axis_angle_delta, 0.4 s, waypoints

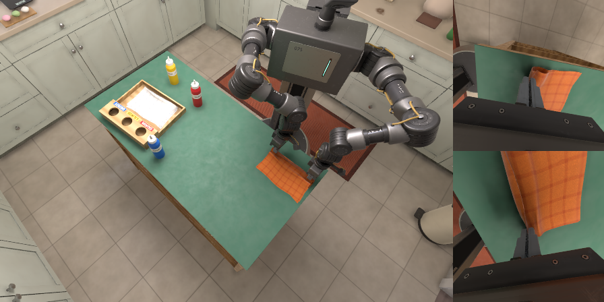R 442 -10 35, 12 -6 -99, 92 -38 13, 2. L 520 176 34, 11 -5 -99, 92 -38 12, 2. Base. Camera 1055 -42 1093, -43 -16 -89, -36 93 1

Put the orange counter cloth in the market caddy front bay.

right position: 4.2 -1.6 15.9; rotation: -0.34 -0.93 0.11 15.0; gripper: 0.0
left position: 3.6 -1.6 15.8; rotation: -0.35 -0.93 0.10 15.2; gripper: 0.0
base: 0.0 0.0 0.0
